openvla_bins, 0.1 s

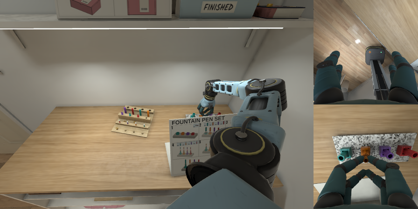R 319 62 815, 2 75 66, 100 -2 -1, 3, tips 19 -9 131, 19 10 131, -19 5 130, -19 -5 130. L -477 168 255, 0 75 66, 70 -47 54, 112, tips 19 66 131, 19 -66 131, -19 -66 131, -19 66 131. Base. Head -46 41. Camera 681, 0 -75 -66

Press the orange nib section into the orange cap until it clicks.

129 129 129 128 128 128 0 128 128 128 128 128 128 128 128 128 128 128 128 128 128 128 128 128 128 255 128 128 128 128 128 128 128 128 128 128 128 128 128 128 128 128 128
